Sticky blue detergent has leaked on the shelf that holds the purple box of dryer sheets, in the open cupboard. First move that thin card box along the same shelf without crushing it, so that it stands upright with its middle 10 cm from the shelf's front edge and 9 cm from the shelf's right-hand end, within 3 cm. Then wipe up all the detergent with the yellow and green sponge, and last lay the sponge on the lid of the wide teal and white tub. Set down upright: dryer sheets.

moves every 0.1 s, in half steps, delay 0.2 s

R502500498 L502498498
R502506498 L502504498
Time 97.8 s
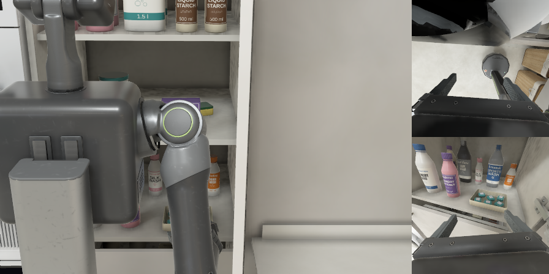C520 R486701591473533591593485533110e496667470 L347614564501600500600499502110e318518510

R502518498e500518502 L502518498e500518502
R500532498e500536500 L502534496e500536498
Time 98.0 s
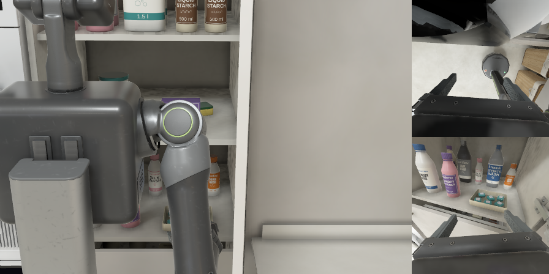C520 R486702591473533591593485533110e496668470 L347614564501600500600499502110e319518510

R500538498e500544500 L502538496e500544496
R502532498e500536500 L500530498e500536498
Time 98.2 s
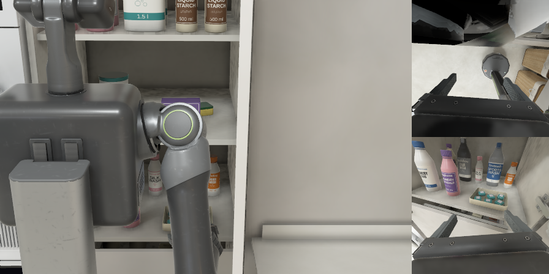C520 R486705591473533591593485533110e495671470 L347618564501600500600499502110e318522511

R502518498e502520500 L502516498e502520500
hold
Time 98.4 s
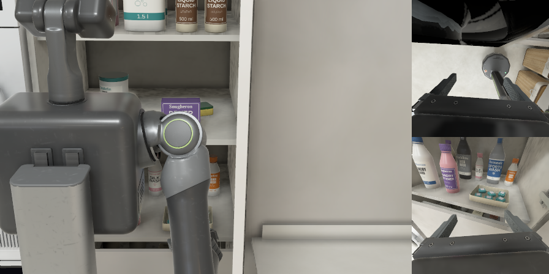C520 R486709591473533591593485533110e495676470 L347622564501600500600499502110e318526510

hold
hold
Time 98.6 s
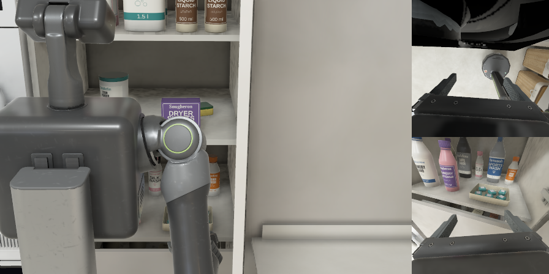C520 R486710591473533591593485533110e496676470 L347623564501600500600499502110e318527510

hold
R496484496506498501500
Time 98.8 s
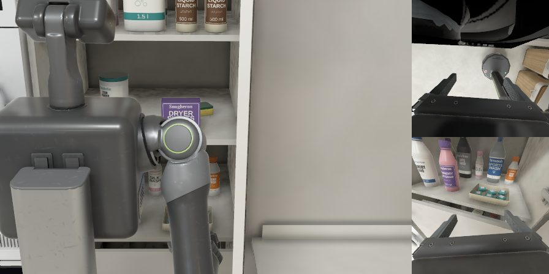C520 R486710591473533591593485533110e496676470 L347622564501600500600499502110e318526510

R489466495511496505500
R487452489515494506500
